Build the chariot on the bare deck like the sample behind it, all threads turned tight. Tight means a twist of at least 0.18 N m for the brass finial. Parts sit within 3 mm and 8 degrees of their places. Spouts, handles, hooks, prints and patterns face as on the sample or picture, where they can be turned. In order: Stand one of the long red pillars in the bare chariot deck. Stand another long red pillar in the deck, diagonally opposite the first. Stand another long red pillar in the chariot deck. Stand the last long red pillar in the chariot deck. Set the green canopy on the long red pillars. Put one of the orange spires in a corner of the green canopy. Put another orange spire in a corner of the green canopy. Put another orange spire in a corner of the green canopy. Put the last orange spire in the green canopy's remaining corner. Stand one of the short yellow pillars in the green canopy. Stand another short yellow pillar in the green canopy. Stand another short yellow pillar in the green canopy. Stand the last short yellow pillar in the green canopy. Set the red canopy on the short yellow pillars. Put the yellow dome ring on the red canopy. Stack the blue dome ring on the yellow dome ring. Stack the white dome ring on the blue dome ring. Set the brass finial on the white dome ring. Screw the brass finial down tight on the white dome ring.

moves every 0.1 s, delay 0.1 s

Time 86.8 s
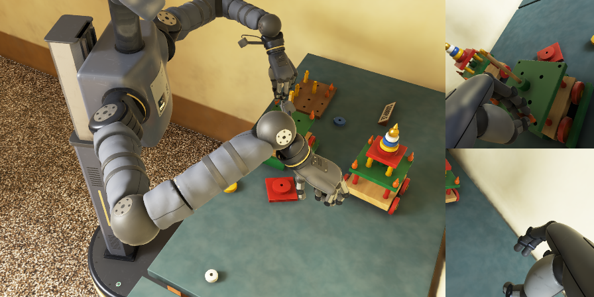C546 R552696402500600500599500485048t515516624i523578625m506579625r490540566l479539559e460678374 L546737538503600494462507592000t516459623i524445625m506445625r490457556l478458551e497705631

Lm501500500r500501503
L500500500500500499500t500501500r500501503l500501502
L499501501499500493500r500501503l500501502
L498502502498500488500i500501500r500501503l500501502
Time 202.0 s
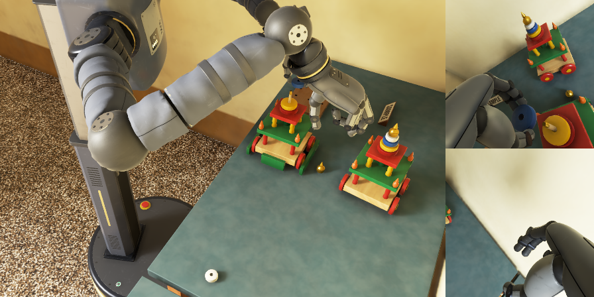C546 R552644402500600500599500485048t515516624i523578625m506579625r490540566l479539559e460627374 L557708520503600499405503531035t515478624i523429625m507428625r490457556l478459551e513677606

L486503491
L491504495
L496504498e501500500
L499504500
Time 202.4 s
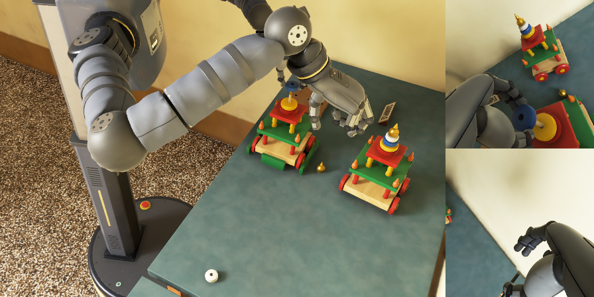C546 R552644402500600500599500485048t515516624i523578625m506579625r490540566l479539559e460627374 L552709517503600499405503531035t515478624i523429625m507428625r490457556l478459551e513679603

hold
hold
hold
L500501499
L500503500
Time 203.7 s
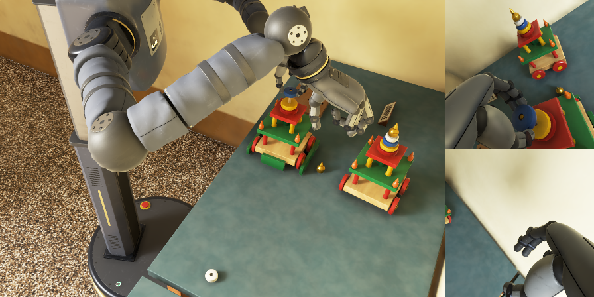C546 R552644402500600500599500485048t515516624i523578625m506579625r490540566l479539559e460627374 L551715517503600499405503531035t515478624i523428625m506428625r490457556l478459551e512681604

L500505500
L500506500t501485496
L500506500
L499505500
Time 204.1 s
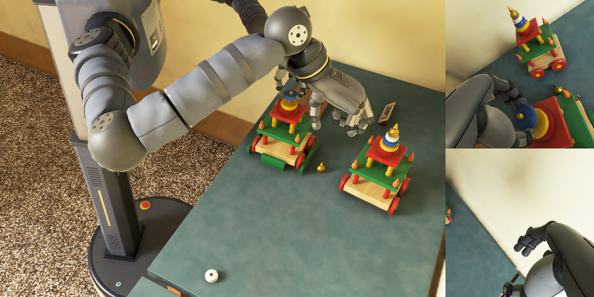C546 R552644402500600500599500485048t515516624i523578625m506579625r490540566l479539559e460627374 L551717517503600499405503531034t516478624i523428625m506428625r490457556l478459551e512682604

L500505500
L500505500
L500506500t500485497
L500506500
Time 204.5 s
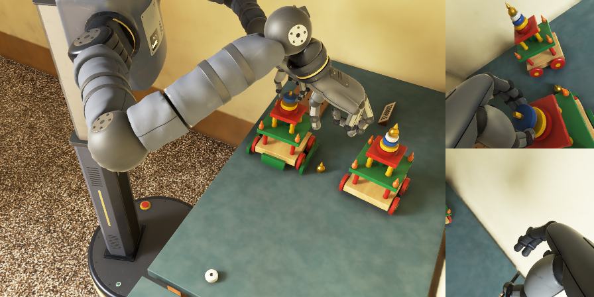C546 R552644402500600500599500485048t515516624i523578625m506579625r490540566l479539559e460627374 L551720517503600499405503531034t516478624i523428625m506428625r490457556l478459551e511683604

L500506500
L499505500
L499504500
hold
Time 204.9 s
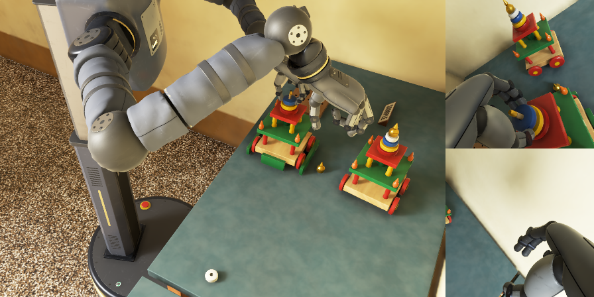C546 R552644402500600500599500485048t515516624i523578625m506579625r490540566l479539559e460627374 L551722517503600499405503531034t515478624i523428625m506428625r490457556l478459551e510684604

hold
L500500500
hold
hold
hold
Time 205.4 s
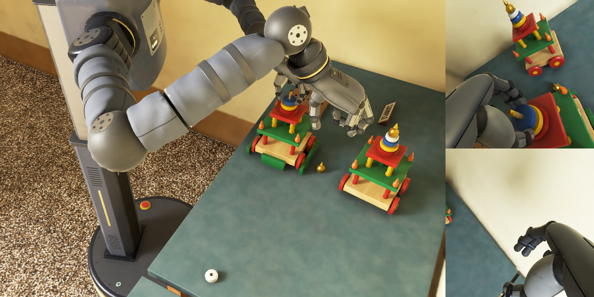C546 R552644402500600500599500485048t515516624i523578625m506579625r490540566l479539559e460627374 L551722517503600499405503531034t515478624i523428625m506428625r490457556l478459551e510684604

R491515499500507500500 L500501500t500491498i500505499m500504499
R483531499500514500500 Lt500498500i500501500m500501500
R477541498500517500500 L500500500t500501500i500499500m500499500
R475546497500517500500 L500498500t500502500i500497500m500497500
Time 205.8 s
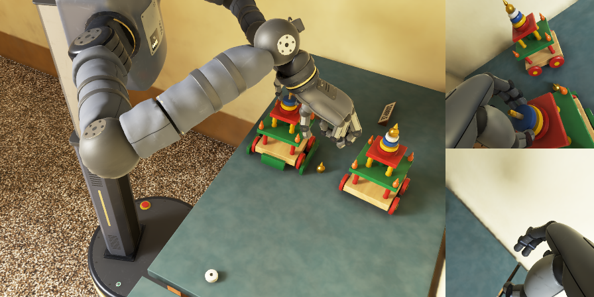C546 R547653401500600500596500472048t515516624i523578625m506579625r490540566l479539559e456629372 L551722517503600499405503531036t515479624i524428625m506427625r490457556l478459551e510684604

R474548498500517500500 L500492500t500503500i500496500m500496500
R474548499500517500500 L501485503500501500500t500506500i500494500m500494500r500501501l500501501
R475548498500517500500 L509482513500505500500i500496500m500496500r500501502l500501504
R475548498500517500500 L518483525500509501500r500502506l500501503
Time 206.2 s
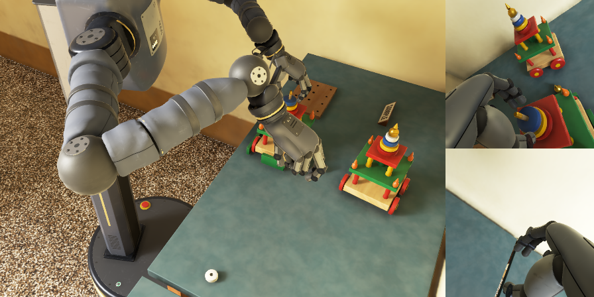C546 R536674400501600500585499448048t515516624i523578625m506579625r490540566l479539559e447636370 L552718517503600499405503532046t515484624i524422625m506422625r490458557l478459552e511683604

R475547499499517500500 L526490535500511501500r500501504l501501505
R475547499499517500500 L530499541500511501500r500501506l501501504
R476548499500517500500 L531508543500511501500m501500500r500501505l501501504
R476549498500517500500 L530514541500511501500r500501503l500500502
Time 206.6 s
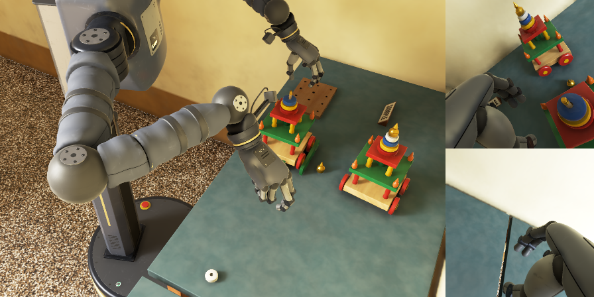C546 R525695400501600499569498428048t515516624i523578625m506579625r490540566l479539559e442641369 L563715533501600499412501547049t515486624i524421625m506421625r490459563l479461558e507674616

R476549497500517500500e504506500 L527513536500511501500r500500502l500500501
R476549497500517500500 L522509529500510500500
R477548498500517500500 L513504517500506500500
R477549498499517500500
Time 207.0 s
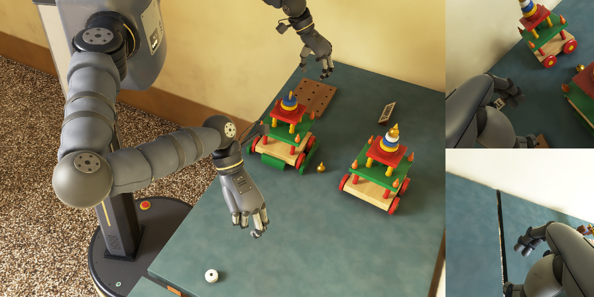C546 R514716399501600499549498413048t515516624i523578625m506579625r490540566l479539559e443644369 L574720547500600499420500560050t515486624i524421625m507421625r490460566l478461559e502669623

R477549498499517500500
R478550498500517500500
R479550498500518500500
R480550498500518500500e520520507
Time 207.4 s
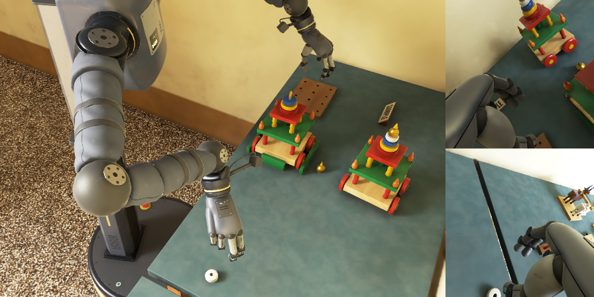C546 R505735398501600498528498404048t515516624i523578625m506579625r490540566l479539559e449652371 L574720548500600499420500560050t515486624i524421625m507421625r490460566l478461559e502669623

R481550499500517500500 Le501497501
R483549499499517500500
R488545499499517500500
R492537499500516500500
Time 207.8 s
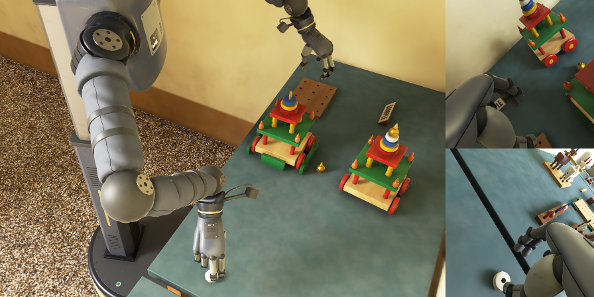C546 R496760397500600497499497400048t515516624i523578625m506579625r490540566l479539559e458662375 L574720548500600499420500560050t515486624i524421625m507421625r490460566l478461559e502668623

R496521500500510500500
hold
hold
hold
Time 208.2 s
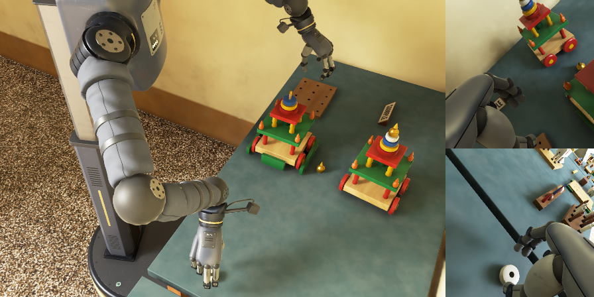C546 R495768397500600497486497401048t515516624i523578625m506579625r490540566l479539559e462668378 L574720548500600499420500560050t515486624i524421625m507421625r490460566l478461559e502668623

hold
hold
R498502503
R495504505
R496510504
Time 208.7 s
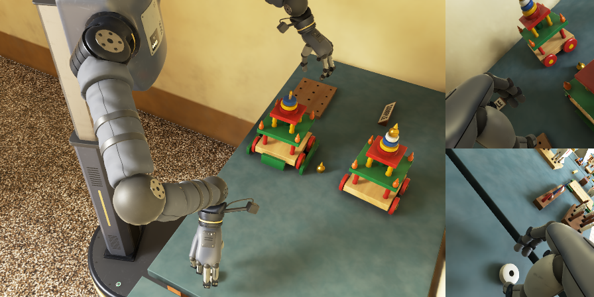C546 R494768398500600497487497401048t515516624i523578625m506579625r490540566l479539559e462668378 L574720548500600499420500560050t515486624i524421625m507421625r490460566l478461559e502668623

R498514501
R499513500
R500510500
hold
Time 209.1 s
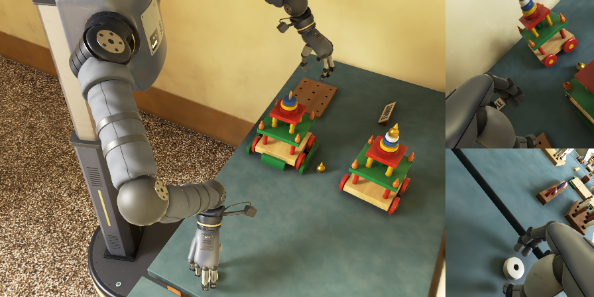C546 R494774398500600497487497401048t515516624i523578625m506579625r490540566l479539559e463671380 L574720548500600499420500560050t515486624i524421625m507421625r490460566l478461559e502668623

hold
hold
R500501500t500505500i500496500m500496500
Rt500512500i500488500m500489500
Ri500488500m500489500
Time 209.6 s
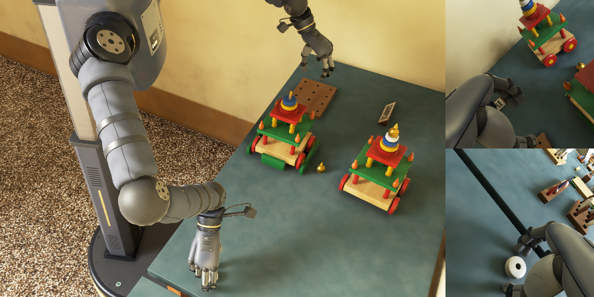C546 R494774398500600497487497401048t515516624i523578625m506579625r490540566l479539559e464672380 L574720548500600499420500560050t515486624i524421625m507421625r490460566l478461559e502668623

R500501499500500500500t500503500i500499500m500499500r500500499
Rt500507498i500498499m500498499r500500498l500500499
Rt501513497i499496498m500495498r500500497l500500497
Rt501516496i499493498m500493498r500500497l501500497
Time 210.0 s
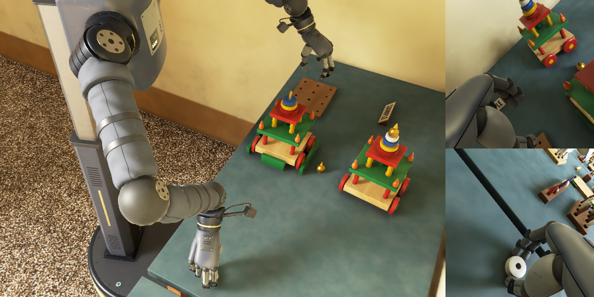C546 R494774399500600497487497401030t515524624i524569625m506570625r490540566l479539559e463672380 L574720548500600499420500560050t515486624i524421625m507421625r490460566l478461559e502668623

Rt501514497m500493498r500500497
Rt501513497r500500497l501501498
R499500499r500500497l500500498
R499496499r500500497l500500498
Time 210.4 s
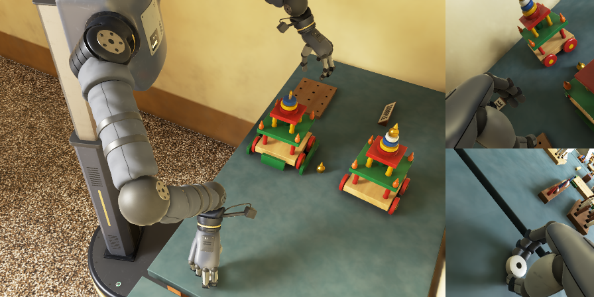C546 R494775399500600497487497401026t515527624i523568625m506569625r490540562l479540556e464672380 L574720548500600499420500560050t515486624i524421625m507421625r490460566l478461559e502668623

R501492501500499500500r500500497l500500498
R506488507500492500500
R512484514500484500500r500501498l500501498
R520478523500481500500
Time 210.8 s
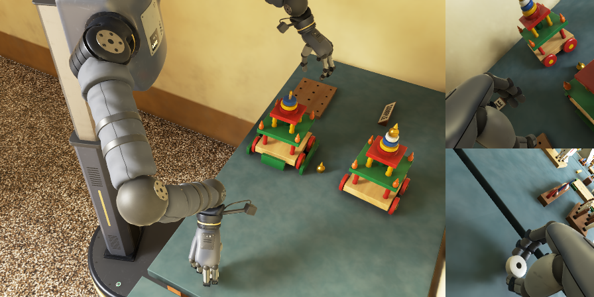C546 R495772399500600497492497400026t515527624i523568625m506569625r491540558l479540553e463671379 L574720548500600499420500560050t515486624i524421625m507421625r490460566l478461559e502668623

R526473531500481500500
R529470534500481500500r499501499l500501499
R529469535500480500500
R528469536500480500500e523490508
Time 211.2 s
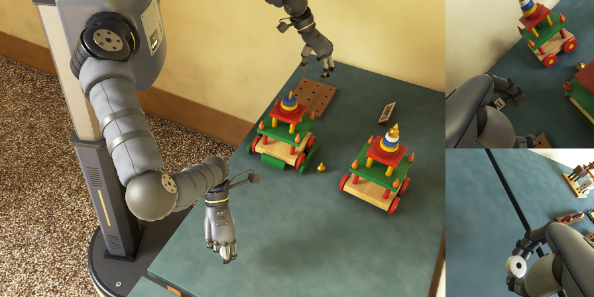C546 R505760411501600497520497402026t515527624i523568625m506569625r490541557l479541552e468668380 L574720548500600499420500560050t515486624i524421625m507421625r490460566l478461559e502668623

R527470535500481500500r500502499e524488509
R526470535500481500500
R526469537500481500500
R525469538501481500500
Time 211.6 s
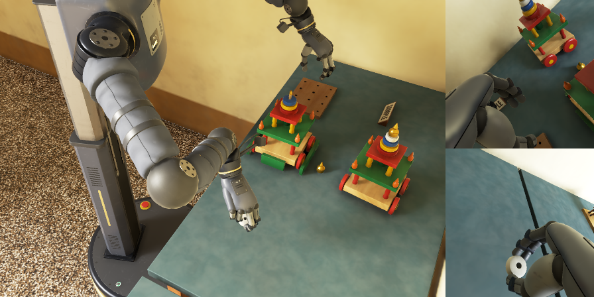C546 R517747427501600497548497413026t515527624i523568625m506569625r490543556l478542551e478663384 L574720548500600499420500560050t515486624i524421625m507421625r490460566l478461559e502668623

R525470538501481500500
R524470539500480500500
R523471540500480500500
R522472541500481500500
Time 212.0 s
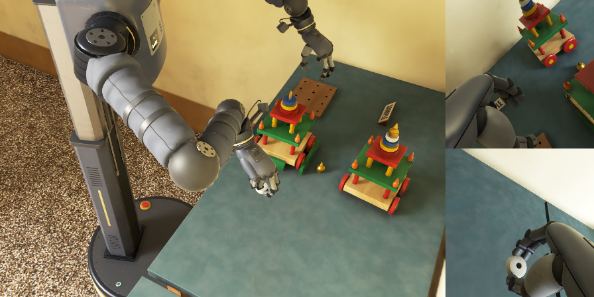C546 R528733444502600498572497430026t515527624i523568625m506569625r490543556l478542551e488657390 L574720548500600499420500560050t515486624i524421625m507421625r490460566l478461559e502668623

R521473542500481500500
R520474543501481500500
R519476544501481500500
R518477546500480500500
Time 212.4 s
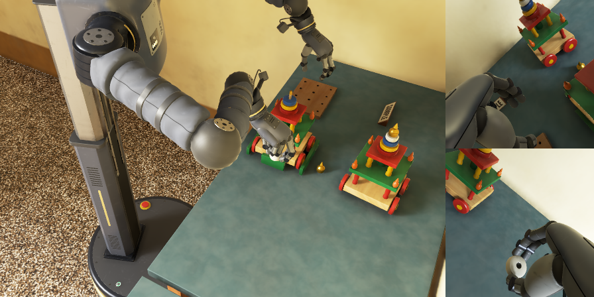C546 R537721462502600498589497454026t515527624i523568625m506569625r490543556l478542551e498651398 L574720548500600499420500560050t515486624i524421625m507421625r490460566l478461559e502668623

R517479548500480500500
R516482549501481499500
R514485550501481499500
R512488551500481500500
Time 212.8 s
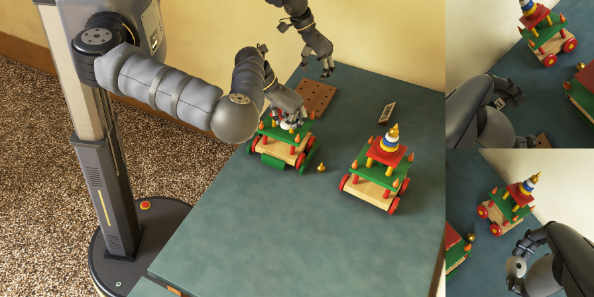C546 R545712483503600499598497482026t515527624i523568625m506569625r490543556l478542551e507646410 L574720548500600499420500560050t515486624i524421625m507421625r490460566l478461559e502668623

R511491551500481500500
R509494547501481500500
R507496539501482500500
R503498522501489499500
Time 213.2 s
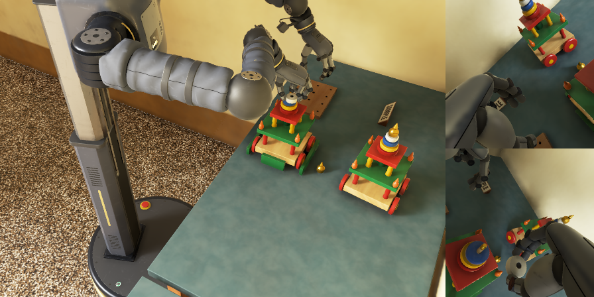C546 R550709503503600500600497508026t515527624i523568625m506569625r490543556l478542551e513643423 L574720548500600499420500560050t515486624i524421625m507421625r490460566l478461559e502668623

R501499506501496499500
hold
Rt500513497i500494499
hold
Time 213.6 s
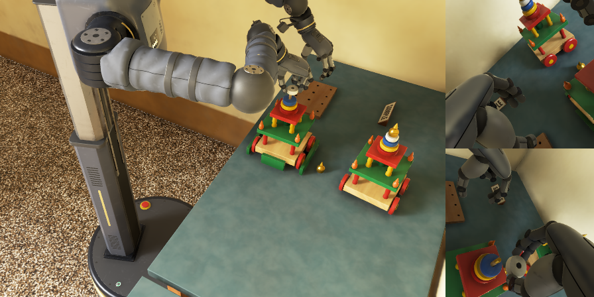C546 R551708511503600501598497522026t515527624i523568625m506569625r490543556l478542551e514643426 L574720548500600499420500560050t515486624i524421625m507421625r490460566l478461559e502668623

hold
R500502508
R500503515
R500503515
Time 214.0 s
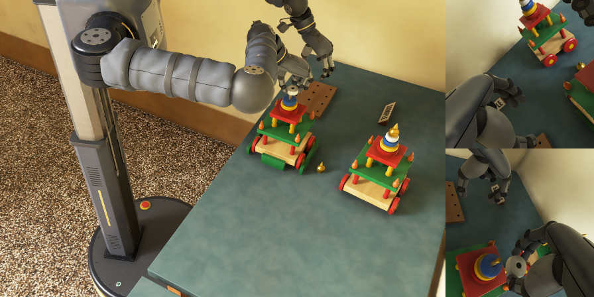C546 R551708512503600501598497522026t515527624i524568625m506569625r490543556l478542551e515644427 L574720548500600499420500560050t515486624i524421625m507421625r490460566l478461559e502668623

R500504510
R500504504
R500503501
hold
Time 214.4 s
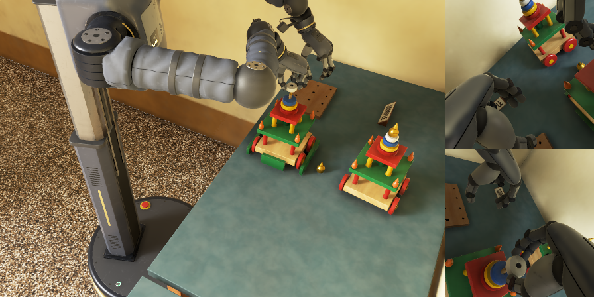C546 R551710517503600501598497521026t515527624i524568625m506569625r490543556l478542551e516645432 L574720548500600499420500560050t515486624i524421625m507421625r490460566l478461559e502668623

hold
hold
R500501500
R500503500
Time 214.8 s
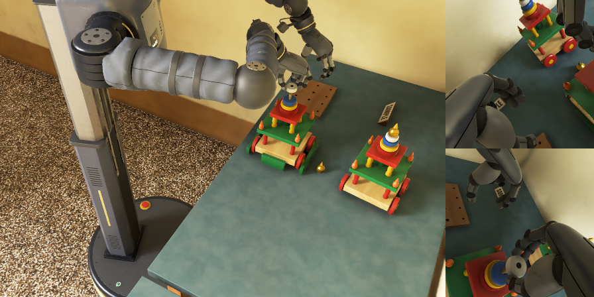C546 R551710517503600501598497521026t515527624i524568625m506569625r490543556l478542551e516645432 L574720548500600499420500560050t515486624i524421625m507421625r490460566l478461559e502668623

R500505499
R499505499
R500505500
R500505500
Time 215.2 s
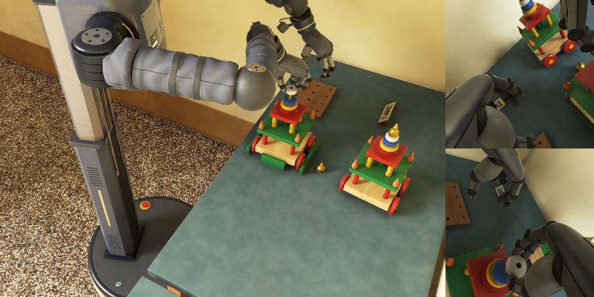C546 R551712517503600501598497521026t515527624i524568625m506569625r490543556l478542551e516646432 L574720548500600499420500560050t515486624i524421625m507421625r490460566l478461559e502668623

R500506500
R500506500
R499506500
R499505499
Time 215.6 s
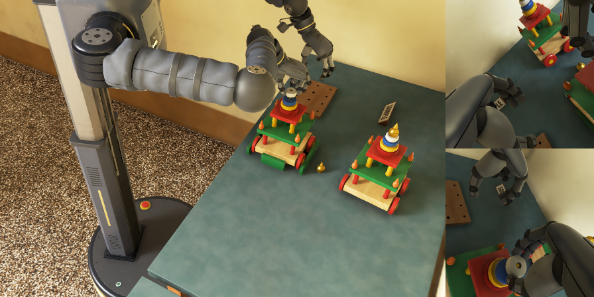C546 R551715517503600501598497521026t515527624i524568625m506569625r490543556l478542551e516648432 L574720548500600499420500560050t515486624i524421625m507421625r490460566l478461559e502668623

R500505500
R500506500
R500506500
R500505500t502513497
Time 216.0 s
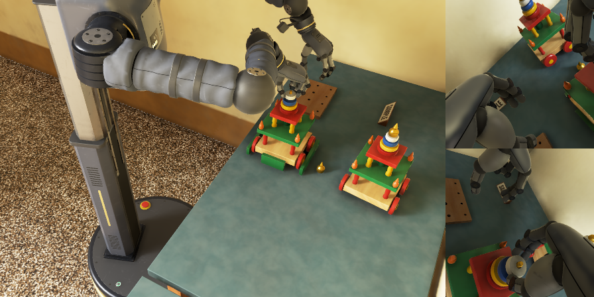C546 R551717517503600501598497521026t515527624i524568625m506569625r490543556l478542551e516649433 L574720548500600499420500560050t515486624i524421625m507421625r490460566l478461559e502668623

R500504500
R499503500
hold
hold
Rt501511497i499495499
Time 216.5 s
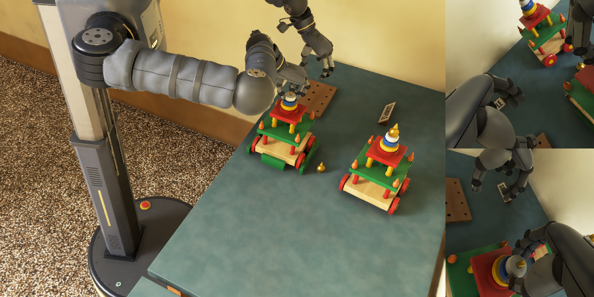C546 R551719517503600501598496521026t515527624i524568625m506569625r490543556l478542551e516650433 L574720548500600499420500560050t515486624i524421625m507421625r490460566l478461559e502668623

Rt501505499i499498500m500497499
R500501499t500499500i500501500m500501500
Rt500498500i500502500m500502500
Rt500497500i500503500m500503500
Rt500496500i500504500m500504500
Rt500494500i500504500m500504500r500499502l500499502
Ri500503500m500502500r500498506l500498505
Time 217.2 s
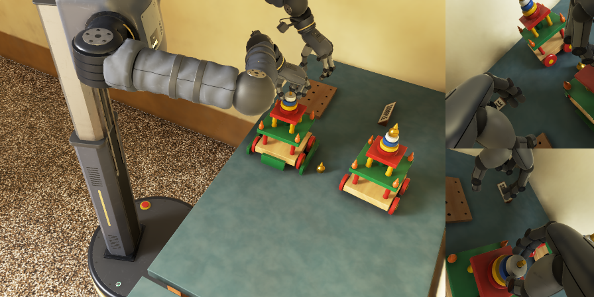C546 R551719517503600501598497521032t515524624i524571625m506572625r490543556l478542551e516650433 L574720548500600499420500560050t515486624i524421625m507421625r490460566l478461559e502668623

Rr500499504l500499504
Ri500501500r500497504
Rt500499500r500498504l500500502
R500499500
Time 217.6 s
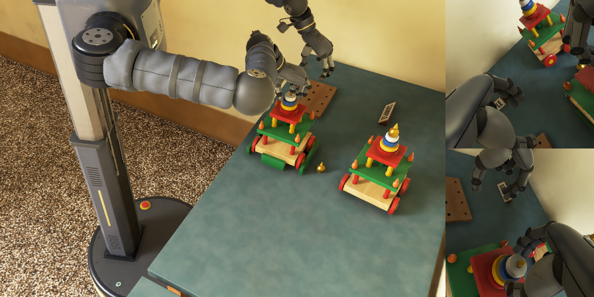C546 R551719517503600501598497521041t515519624i524574625m506575625r490541561l478540555e516650433 L574720548500600499420500560050t515486624i524421625m507421625r490460566l478461559e502668623

R500497500
R499492500r500501501l501500502
R499487500r500501501
R505481496r500501501
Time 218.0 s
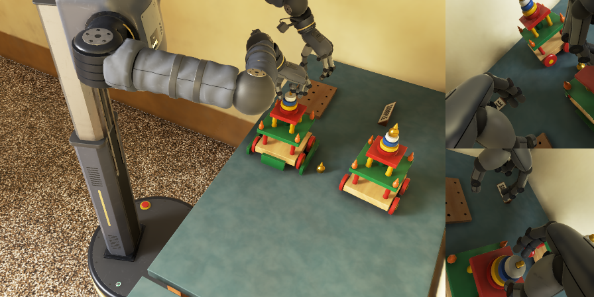C546 R551717517503600501598497521041t515519624i524575625m506575625r490539565l478540557e516649433 L574720548500600499420500560050t515486624i524421625m507421625r490460566l478461559e502668623

R512477491r500500501l500499501
R521481483500500501500
R530488476
R535498472500500501500
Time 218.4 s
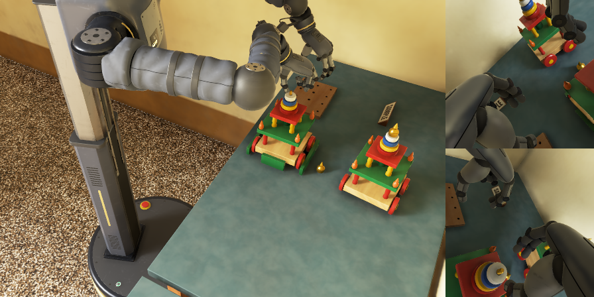C546 R556709513503600501598497521041t515519624i524575625m506575625r490540566l479539559e515644429 L574720548500600499420500560050t515486624i524421625m507421625r490460566l478461559e502668623

R535507471500500501500
R533516472
R532521474499500501500
R527523479
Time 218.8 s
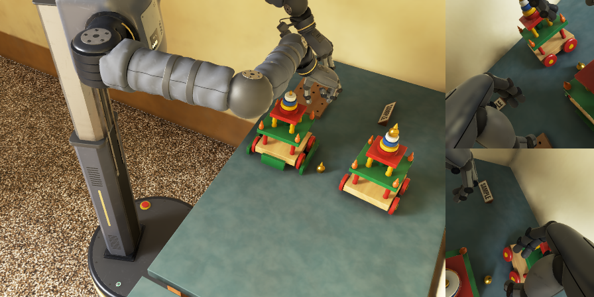C546 R569710502501600501598499521041t515519624i524575625m506575625r490540566l478539559e513644423 L574720548500600499420500560050t515486624i524421625m507421625r490460566l478461559e502668623

R521521484
R512514490500500500500
R504505496
hold
